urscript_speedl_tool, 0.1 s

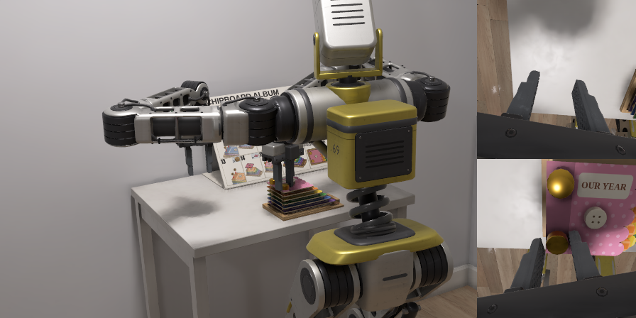R 92 559 1622, 0 100 0, 76 0 65, 31. L -132 509 1630, 0 100 1, 95 0 31, 40. Base. Camera 653, -2 29 96, 100 5 0

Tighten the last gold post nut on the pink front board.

speedl(in_tool([0.000, 0.000, 0.000, 0.02, -0.01, -1.99]), a=5) # right
rq_move(184) # right
speedl(in_tool([0.000, 0.000, 0.000, 0.00, 0.00, 0.00]), a=5) # left
rq_move(162) # left
set_base([0.000, 0.000, 0.00])
